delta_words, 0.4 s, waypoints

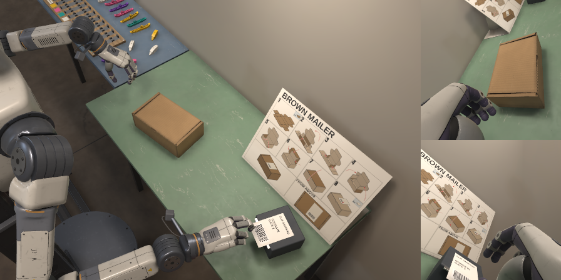R 87 1001 413, 67 71 24, 66 -71 24, 29, tips 15 25 125, 23 69 125, 6 69 125, -10 40 66, -21 39 60. L -325 990 990, -1 100 -5, -100 0 10, 40, tips 15 -20 125, 21 -74 125, 4 -74 125, -12 -75 122, -27 -77 109. Base. Camera 1927, 0 81 59, 100 0 0

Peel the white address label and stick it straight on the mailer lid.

R right 7 down 34 away 1 tipaway 3 cw 1 tipright 10 open 1t500500500i500500500m500500500r500500500l500500500 L open 1t500500500i500500500m500501500r500500500l500500500 B500500500
